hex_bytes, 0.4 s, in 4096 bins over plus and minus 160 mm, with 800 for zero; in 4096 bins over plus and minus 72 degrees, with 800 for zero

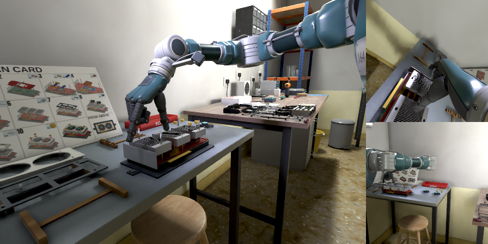R -85 125 468, -1 100 0, -62 0 -79, 72, tips 15 -13 123, 15 106 123, 6 44 75, -10 40 66, -21 39 60. Base. Camera 213, -1 22 98, 100 3 0

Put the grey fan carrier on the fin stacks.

7AE8AB7767FF8048837967FF8A58047FD700817800800800800800800800800800800800800
